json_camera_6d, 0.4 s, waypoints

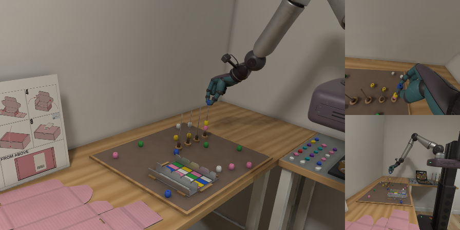R 148 -56 1381, -42 89 16, -43 -36 83, 4, tips 16 34 124, 17 60 126, 7 45 63, -10 43 56, -22 41 51. Base. Camera 593, 9 -93 -35
{"arm": {"position": [0.148, -0.056, 1.381], "rotation": [-0.797, -0.279, -0.536, -0.433, -0.356, 0.828], "gripper": 0.004, "thumb": [0.016, 0.034, 0.124], "index": [0.017, 0.060, 0.126], "middle": [0.007, 0.045, 0.063], "ring": [-0.010, 0.043, 0.056], "little": [-0.022, 0.041, 0.051]}, "base": [0.000, 0.000, 0.000]}

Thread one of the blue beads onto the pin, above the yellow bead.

{"arm": {"position": [0.144, -0.019, 1.394], "rotation": [-0.796, -0.286, -0.533, -0.429, -0.355, 0.831], "gripper": 0.000, "thumb": [0.018, 0.049, 0.119], "index": [0.018, 0.045, 0.120], "middle": [0.007, 0.045, 0.063], "ring": [-0.010, 0.044, 0.056], "little": [-0.021, 0.041, 0.051]}, "base": [-0.001, -0.001, 0.000]}
